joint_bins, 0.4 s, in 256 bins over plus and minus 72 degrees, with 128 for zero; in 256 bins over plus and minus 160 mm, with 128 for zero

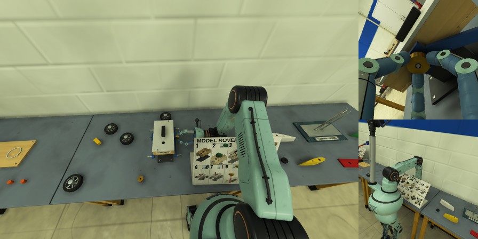R joints 9 65 105 81 92 1, 425 178 128, 0 100 0, 8 0 -100, 26, tips 0 -21 147, 18 11 147, -18 10 146. Torso joints 322. Base. Camera 43 205 767, 62 -4 -78, -7 -100 0

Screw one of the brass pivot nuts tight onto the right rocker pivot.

128 128 128 128 128 217 19 128 128 128 128 128 128 128 128 128 128 128 128 128
